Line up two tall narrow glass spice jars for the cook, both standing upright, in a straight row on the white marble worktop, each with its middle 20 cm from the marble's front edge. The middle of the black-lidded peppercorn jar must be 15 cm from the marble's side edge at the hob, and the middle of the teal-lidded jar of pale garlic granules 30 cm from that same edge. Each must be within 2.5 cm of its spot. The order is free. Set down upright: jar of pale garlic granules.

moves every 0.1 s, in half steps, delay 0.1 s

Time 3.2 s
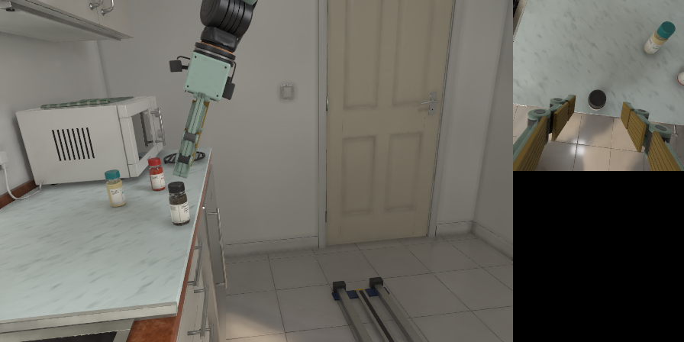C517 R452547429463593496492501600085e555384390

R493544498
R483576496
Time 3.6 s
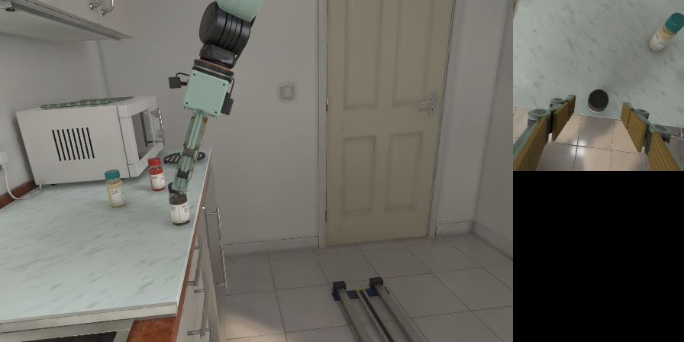C517 R450557428463593496492501600085e550388392

R476570496
R483542498
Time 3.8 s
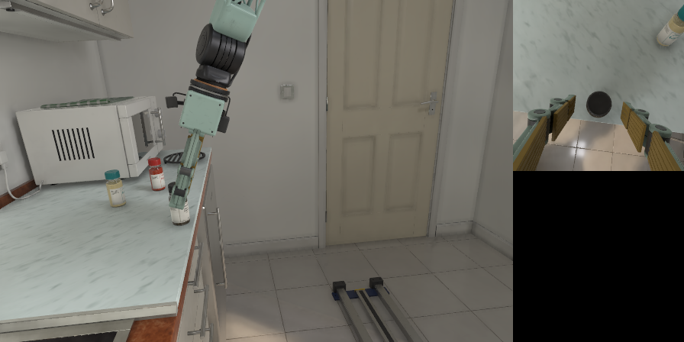C517 R447567428464593496491501600085e544395395

R489524499
R493514501
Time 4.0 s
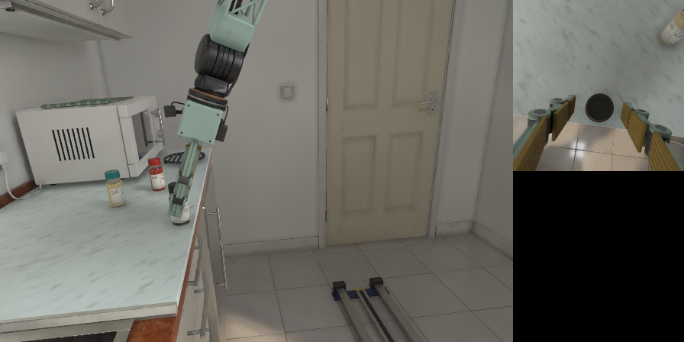C517 R446571428463593496491501600085e540399396

hold
hold
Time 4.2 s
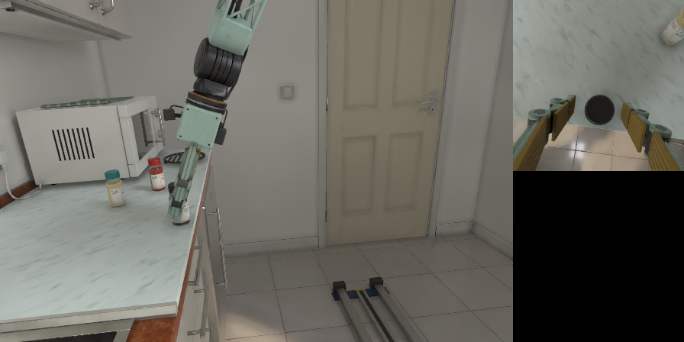C517 R445572428463593497491500600085e540400396

R500500500500500500460
R500500500500500500460
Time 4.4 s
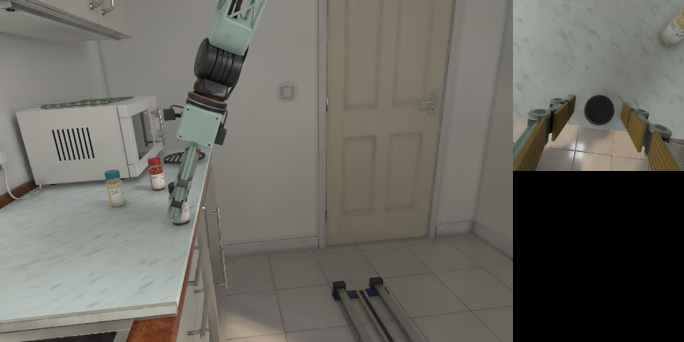C517 R445572428463593497491500600085e540400396

R500500500500500500460
R500500500500500500460
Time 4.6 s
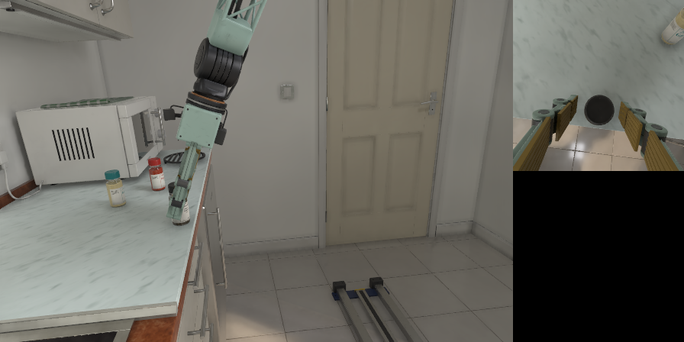C517 R445572428463593497491500600063e540400396

R500500500500500500460
R500500500500500500460
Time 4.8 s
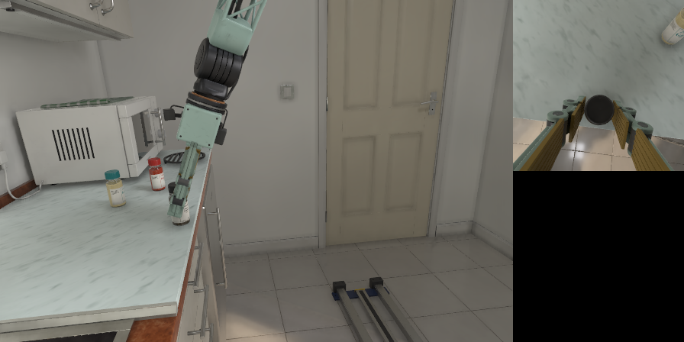C517 R445572428463593497491500600042e540400396

R500500500500500500490
R500500500500500500490
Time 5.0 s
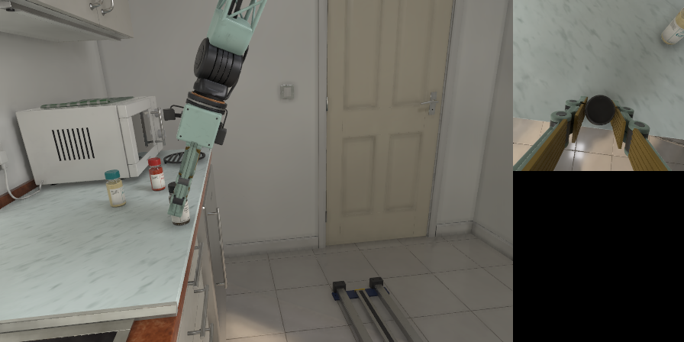C517 R445572428463593497491500600042e540400396

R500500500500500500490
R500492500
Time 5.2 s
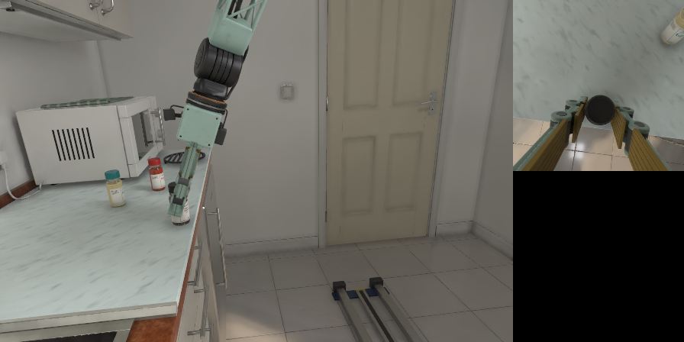C517 R445572428463593497491500600042e540400396

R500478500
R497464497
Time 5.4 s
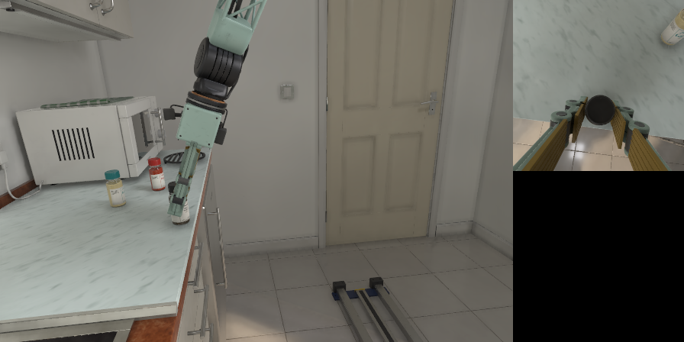C517 R445571428463593497492500600042e540400396

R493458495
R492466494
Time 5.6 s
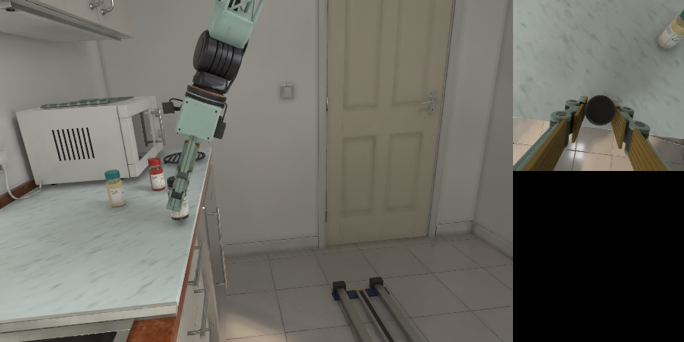C517 R445566427463593497491500600043e542396394

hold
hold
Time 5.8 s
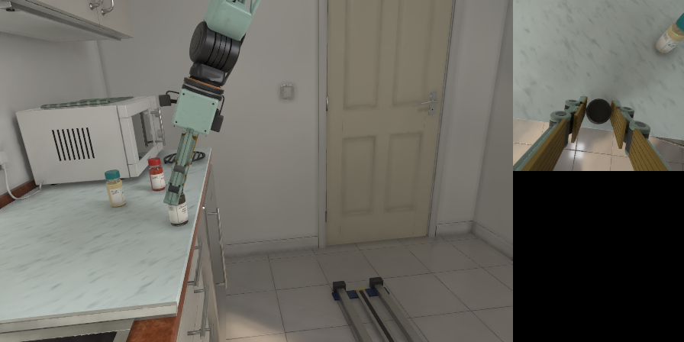C517 R444563427463593497491500600043e543395393

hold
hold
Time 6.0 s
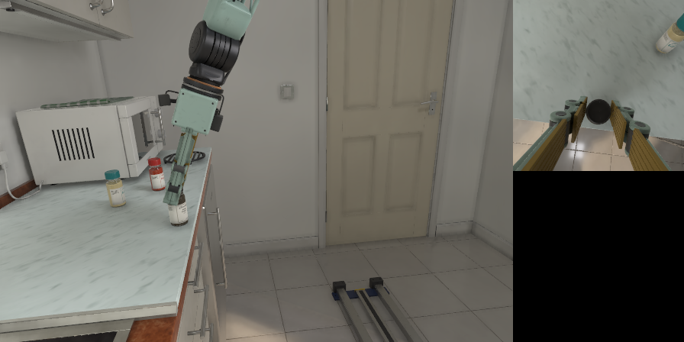C517 R444564427463593497492500600043e543395393

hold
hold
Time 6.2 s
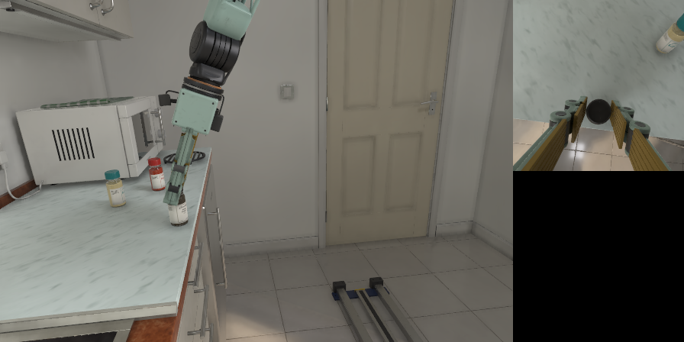C517 R444564427463593497492500600043e543395393

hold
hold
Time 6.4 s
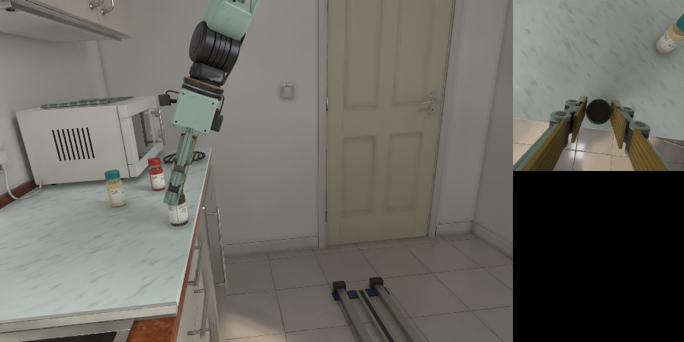C517 R444564427463593497491500600043e543395393

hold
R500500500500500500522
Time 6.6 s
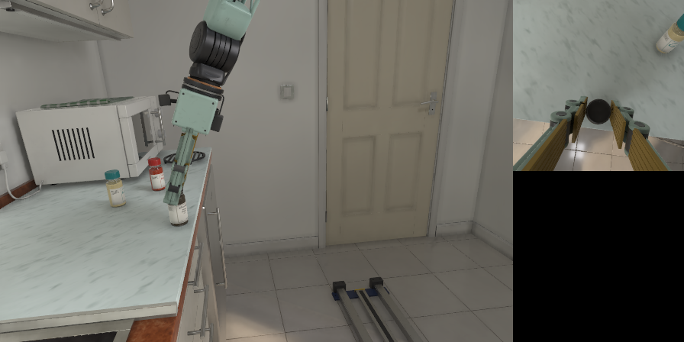C517 R444564427463593497491500600042e543395393

hold
hold
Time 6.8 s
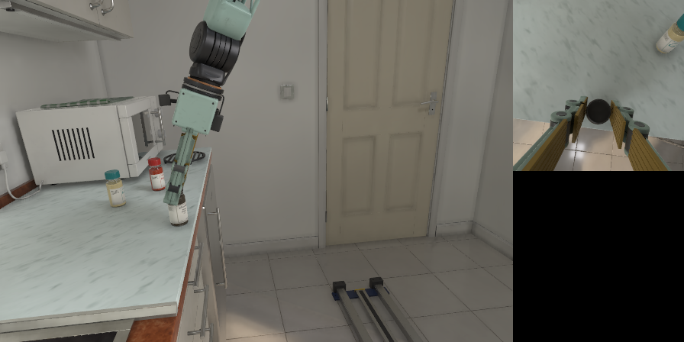C517 R444564427463593497491500600047e543395393

hold
hold
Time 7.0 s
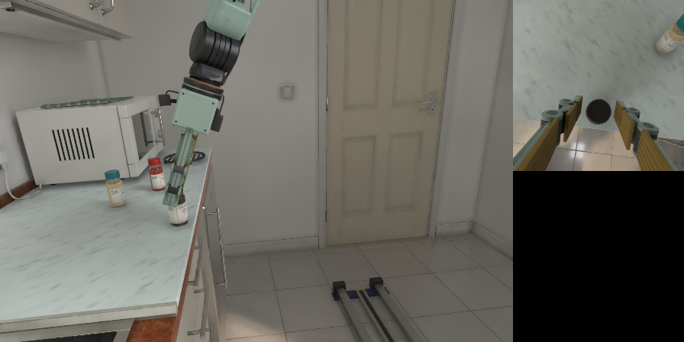C517 R444564427463593497491500600065e543395393

hold
R500504500
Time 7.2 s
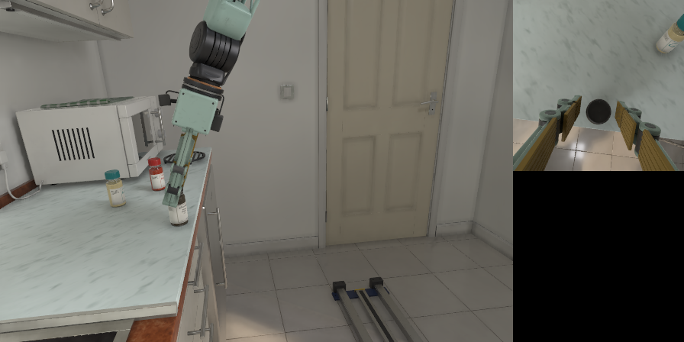C517 R444564427463593497491500600064e543395393

R501522502
R501540502
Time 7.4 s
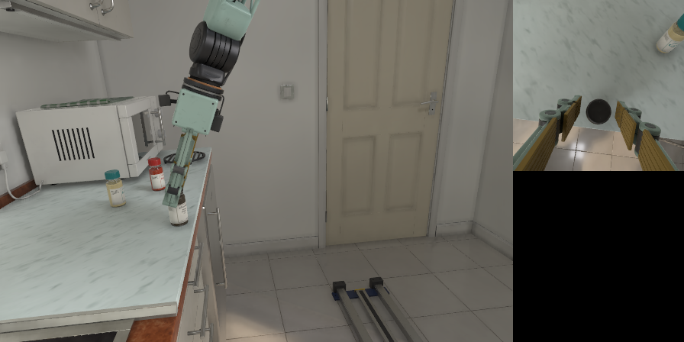C517 R444565427463593497491500600064e542396394

R501544502
R501528502
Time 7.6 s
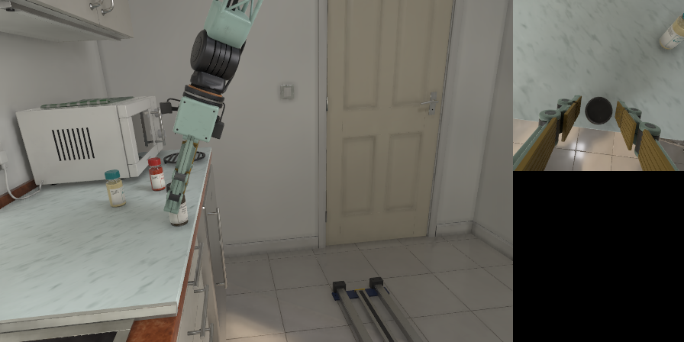C517 R444569427463593496491500600064e541398394

R501512502
hold
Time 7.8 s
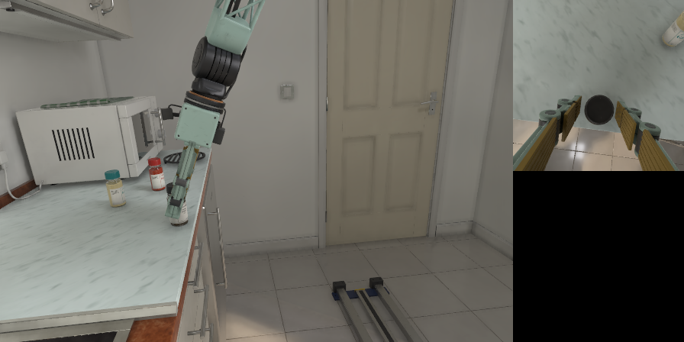C517 R445572427463593496491500600064e540400395

hold
R500500500500500500460
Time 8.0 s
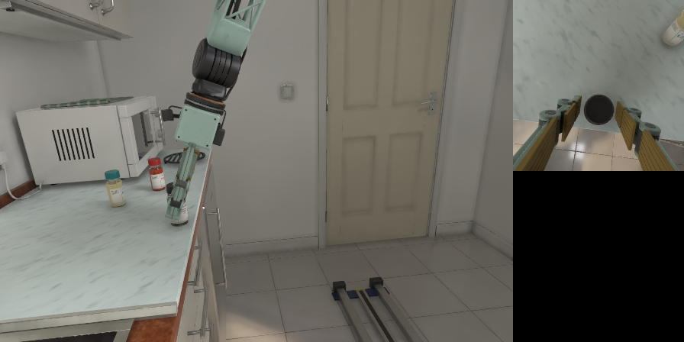C517 R445572427463593496491500600064e539400395

R500500500500500500460
R500500500500500500460
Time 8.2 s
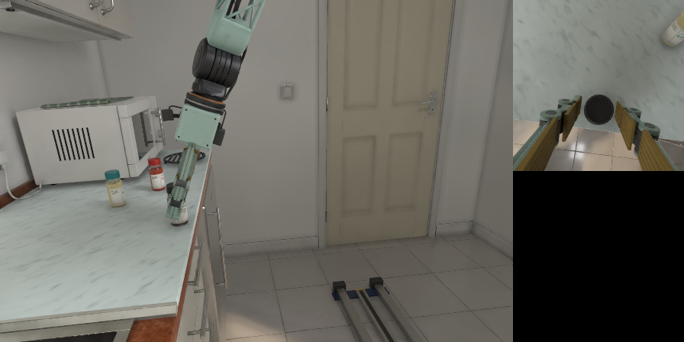C517 R445572427463593496491500600058e539400395

R500500500500500500460
R500500500500500500490
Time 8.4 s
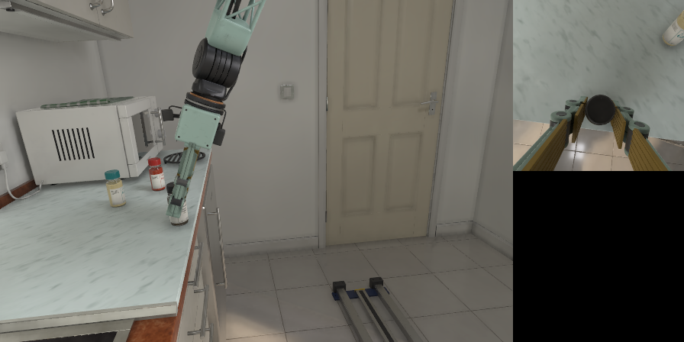C517 R445572427463593496491500600042e539400395

R500500500500500500490
R500498500500500500490
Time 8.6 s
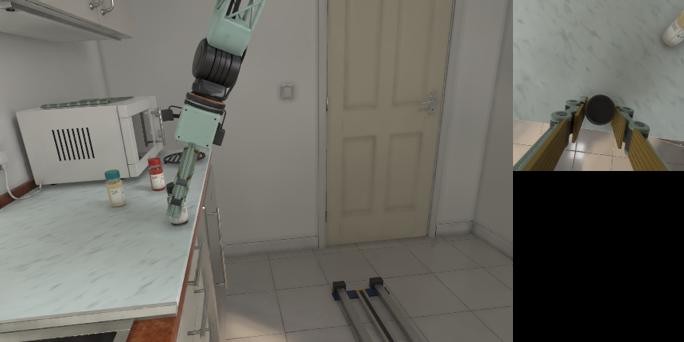C517 R445572427463593497491500600042e539400395

R500486500
R499472498
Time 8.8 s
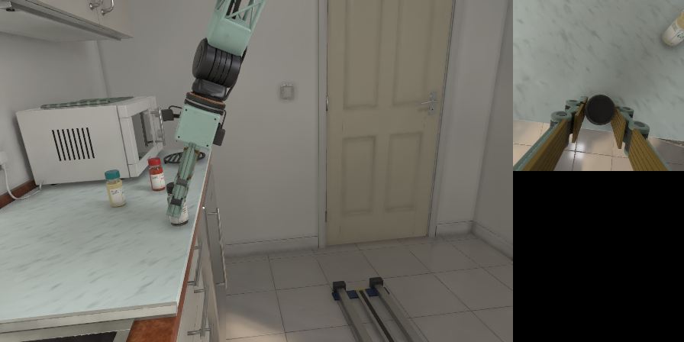C517 R445572427463593496491500600042e539400395

R496460495
R494460492
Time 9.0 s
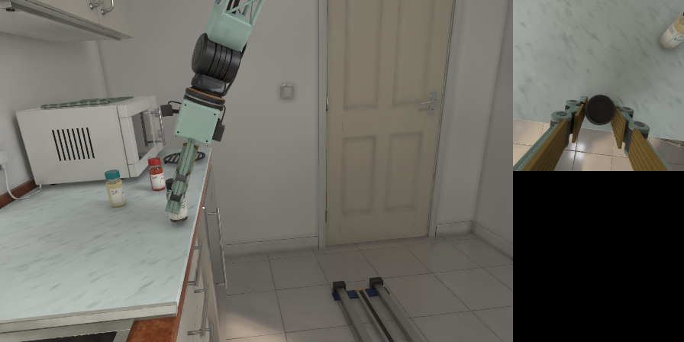C517 R444568427463593497492500600042e540399395

R495472494
hold
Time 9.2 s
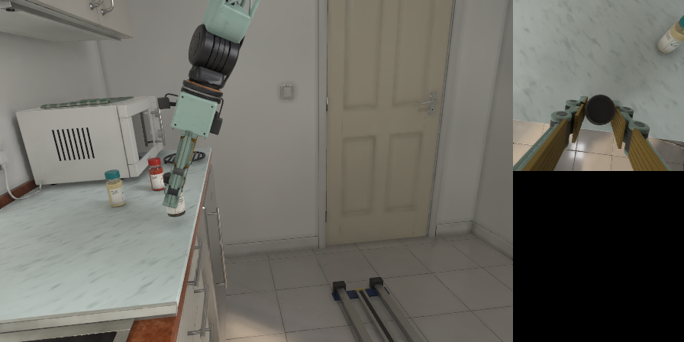C517 R444564426463593497492500600042e542396393

hold
hold
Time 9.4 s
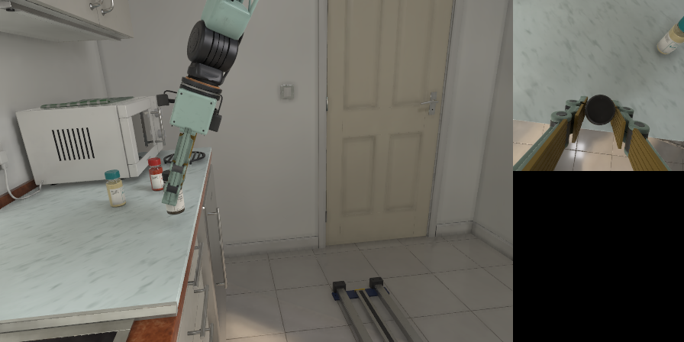C517 R444564426463593497491500600042e542395393

R483498483
R464498463
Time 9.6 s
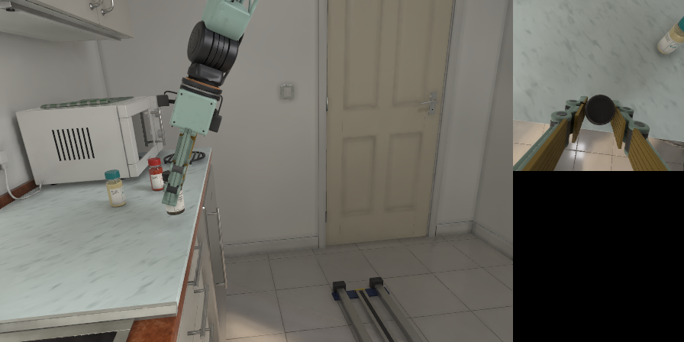C517 R443564426463593496491500600042e542396393

R444500440502500499500
R434500430502500499500
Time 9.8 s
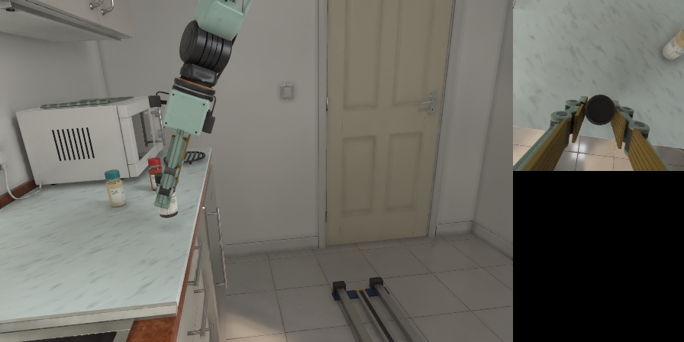C517 R439564421463593496491501600042e541396391

R429498424502500499500
R427498425
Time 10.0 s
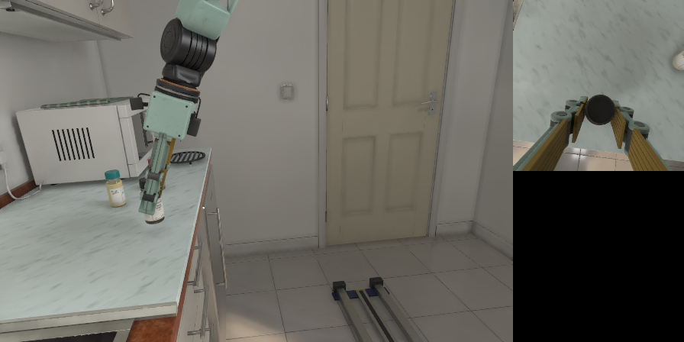C517 R430564411465594497491500600042e535399383

R430498426
R428500427498500501500
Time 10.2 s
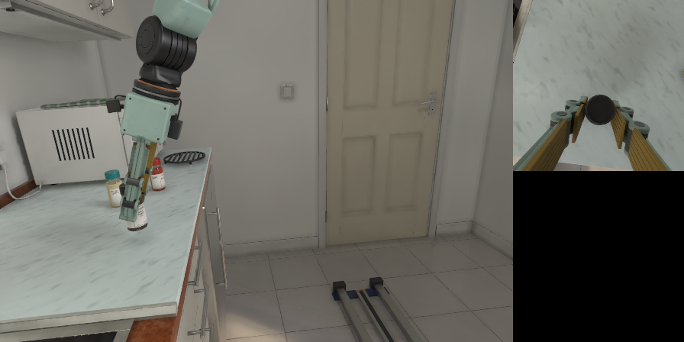C517 R423564404465594497492500600042e531401378

R427502425500500500500
R431504427
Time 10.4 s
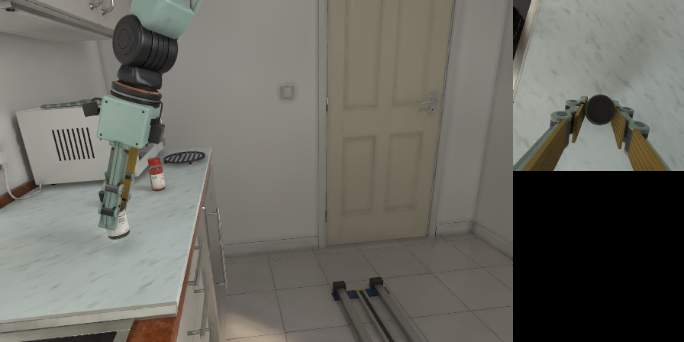C517 R415564396467594497492500600042e526404373

R442516439
R458524457
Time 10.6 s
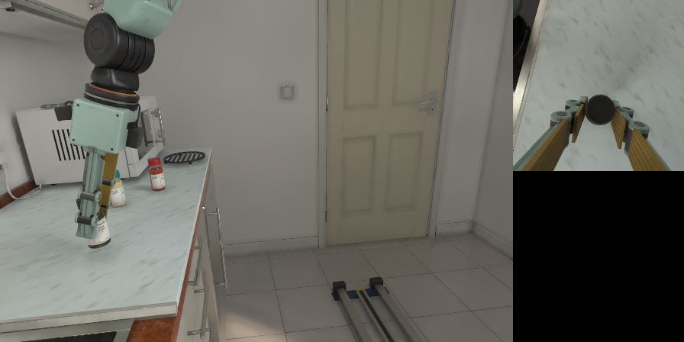C517 R409566390467594498492499600042e523408369

R477528475
R491528489
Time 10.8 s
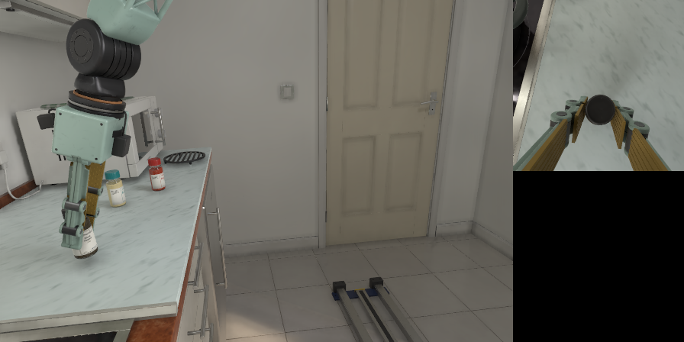C517 R406569386466594498492499600042e520410367

R499520498498500501500
R500514500498500501540
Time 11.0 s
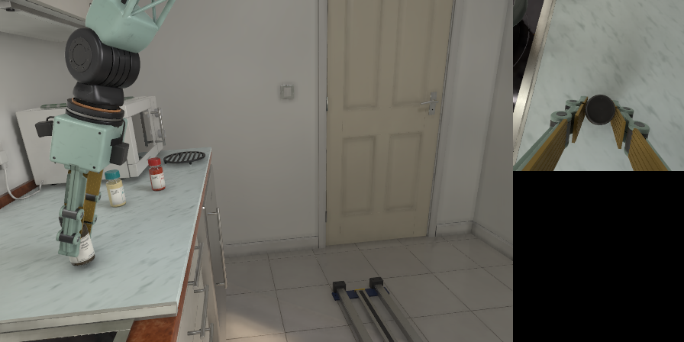C517 R406571386466594497492500600042e519412368

R501508502499500498540
R503504500500500500540
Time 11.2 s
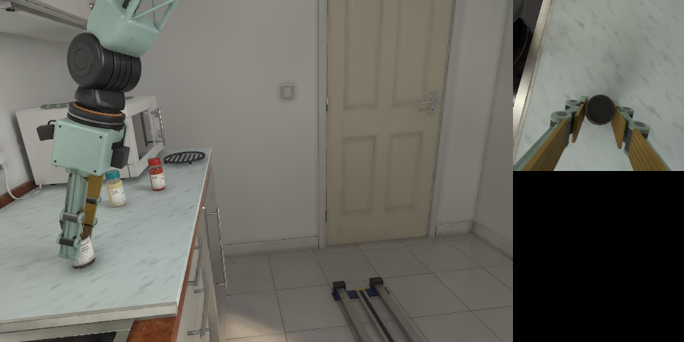C517 R406572386466594497492500600045e519412368

R500502500500500500540
hold
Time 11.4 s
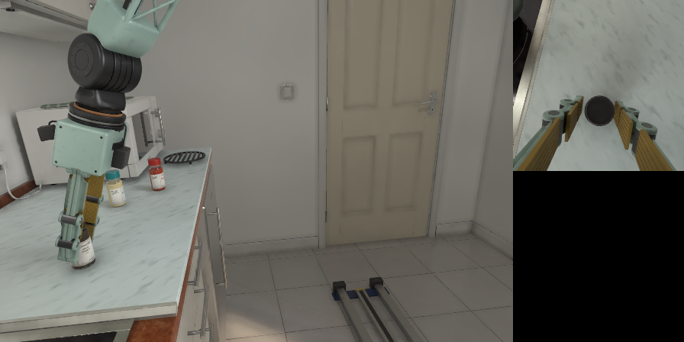C517 R406572386466594497492500600072e519412368

hold
hold
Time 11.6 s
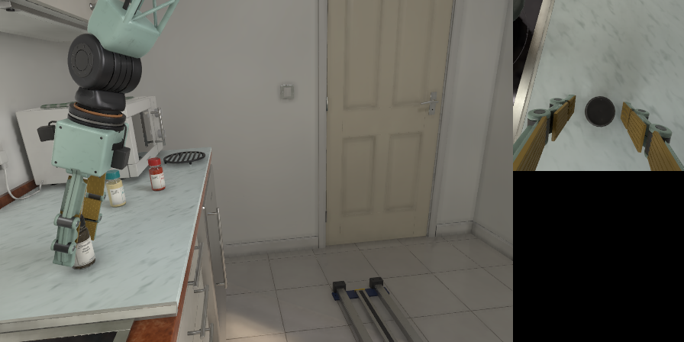C517 R406572386466594497492500600085e519412368

hold
hold
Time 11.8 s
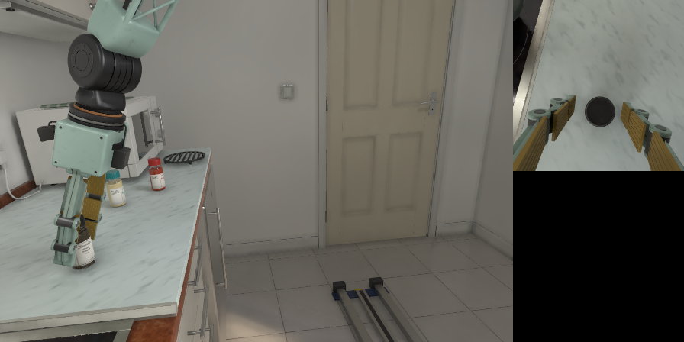C517 R406572386466594497492500600085e519412368

hold
R506476501
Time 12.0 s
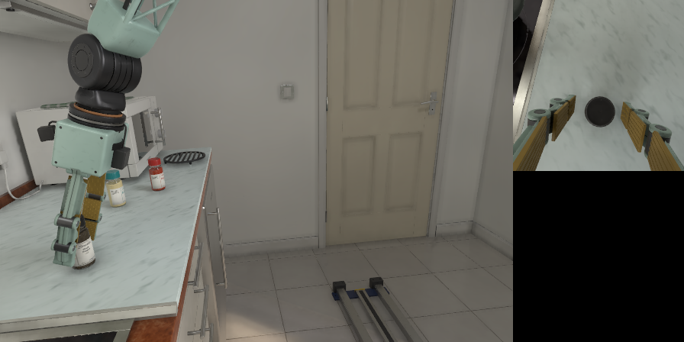C517 R406572386466594497492500600085e519412368

R510450502
R515416503
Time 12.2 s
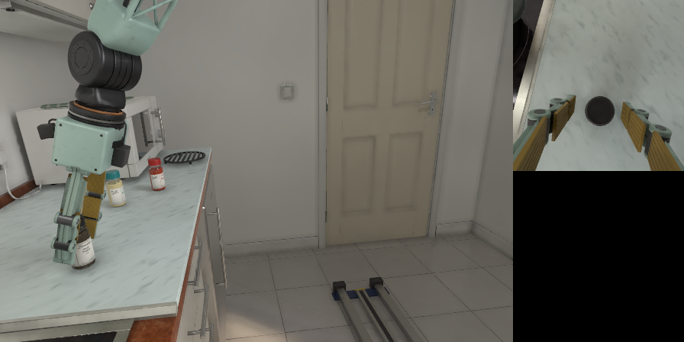C517 R407568386465594497492500600085e521409367

R515404506
R514402520
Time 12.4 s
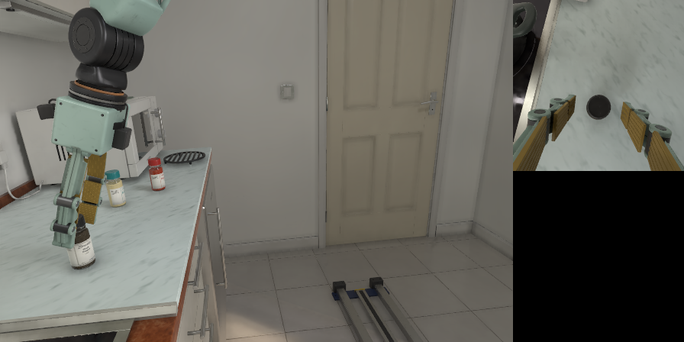C517 R408561386465594497492500600085e523406367

R509410539500500500500
R500440568
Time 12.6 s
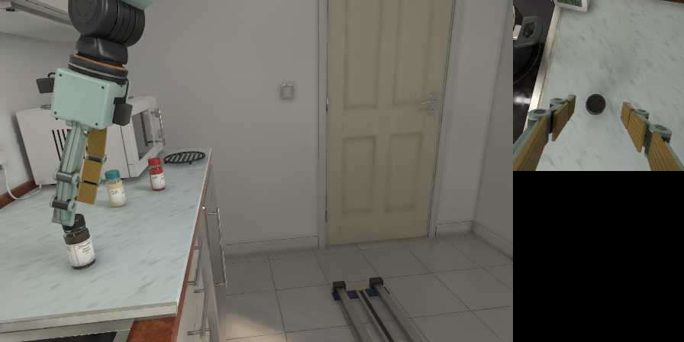C517 R410548390465593498492499600085e530398368

R490468591
R483492605
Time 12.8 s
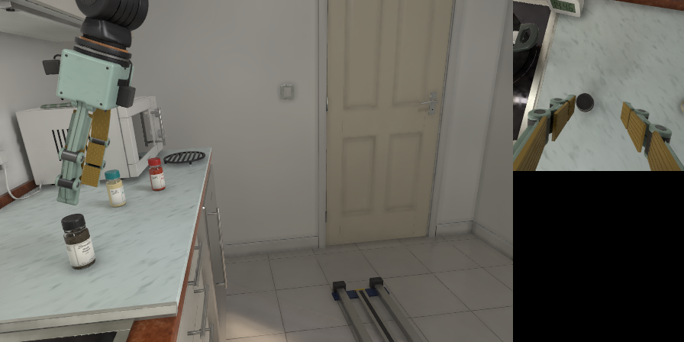C517 R409544399465594497492500600085e531398372

R480502608498500501500
R482506606500500503500
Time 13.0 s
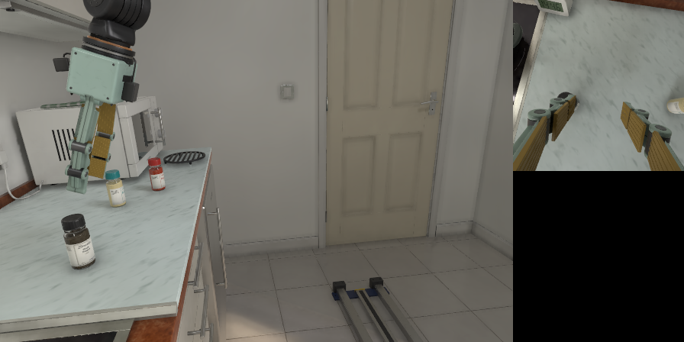C517 R407544410465594496492501600085e530402379

R483506608
R483508605
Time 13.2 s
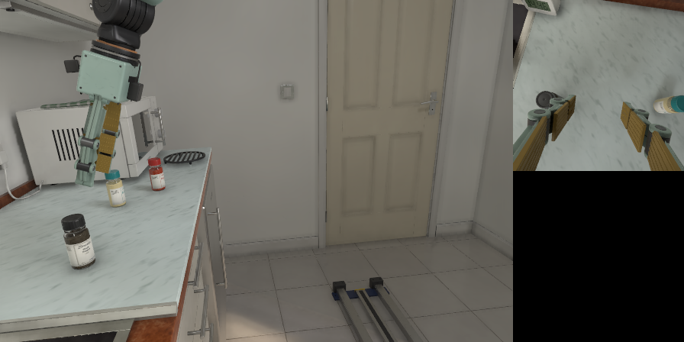C517 R405545421465594496491501600085e529406385

R482508606
R482508606501500504500
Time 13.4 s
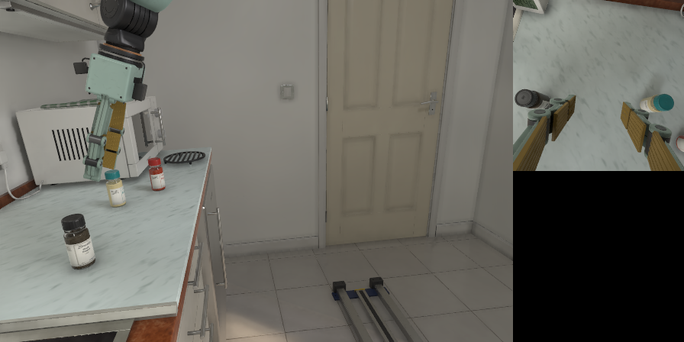C517 R403545432465594496491501600085e528411391

R481508605
R481512605
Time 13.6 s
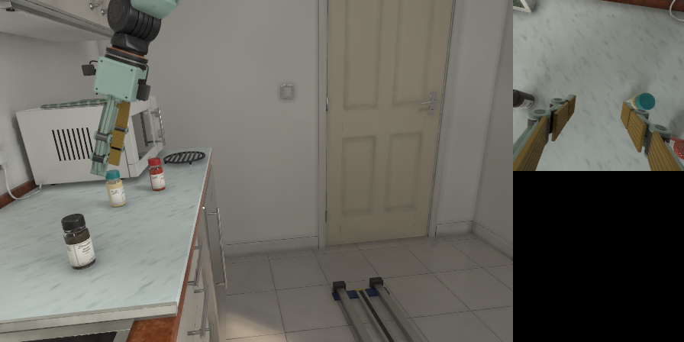C517 R402546440465594495491501600085e527414395

R480516600
R482518585504502505500
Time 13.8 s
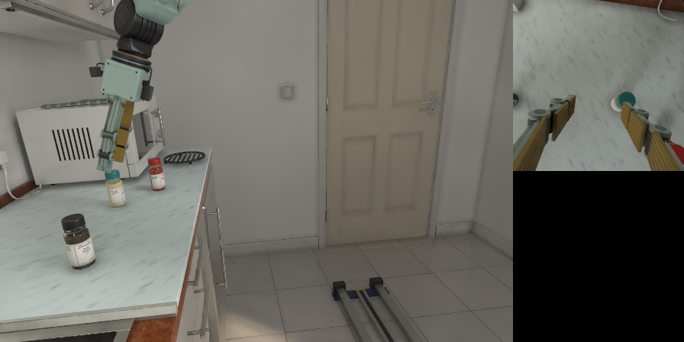C517 R399548453465594495491502600085e525424404

R487516566
R491510533
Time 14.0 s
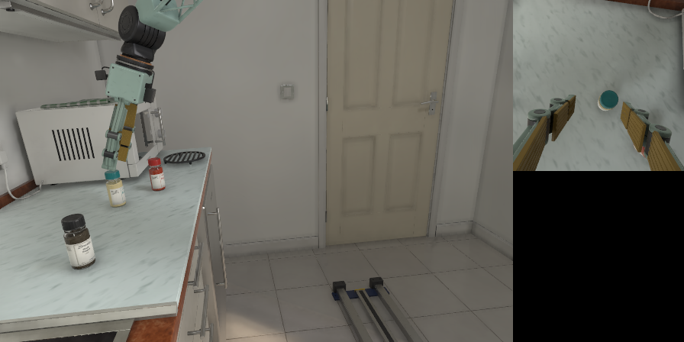C517 R398549459464593496491501600085e525427407

R496504511
hold
